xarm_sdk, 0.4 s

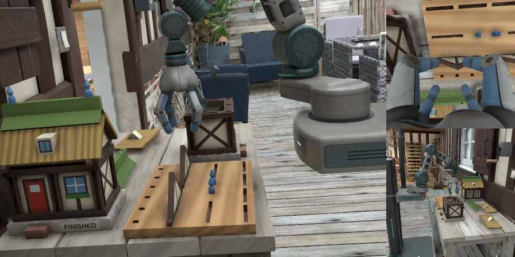R 460 -59 165, 0 -1 -100, 76 65 0, 70, tips 0 -43 158, 46 0 158, 0 46 158, -49 0 158. Base. Camera 315 1115 460, 10 -96 -25, -99 -8 -10
arm.set_servo_cartesian([460.4, -58.9, 164.9, -179.7, 0.2, 130.6])
arm.set_gripper_position(372)
arm.move_thumb(0.0, -43.0, 157.7)
arm.move_index(45.8, 0.0, 157.6)
arm.move_middle(0.0, 46.3, 157.7)
arm.move_ring(-48.8, 0.0, 157.9)
base.move(0.0, 0.0, 0.0)

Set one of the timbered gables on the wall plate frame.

arm.set_servo_cartesian([466.0, -40.0, 140.6, -180.2, 0.1, 133.6])
arm.set_gripper_position(248)
arm.move_thumb(0.0, -31.7, 157.7)
arm.move_index(33.9, 0.0, 157.6)
arm.move_middle(0.0, 34.3, 157.7)
arm.move_ring(-35.8, 0.0, 157.9)
